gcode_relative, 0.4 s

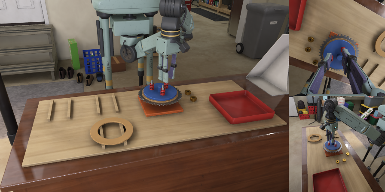R 766 24 150, 0 0 -100, 40 -92 0, 29. Base. Camera 1520 -256 520, -84 21 -50, 24 97 1

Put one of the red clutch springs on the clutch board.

G91 G1 X9.5 Y-15.3 Z-28.4 A0.1 B-0.1 C-3.3 S29.2
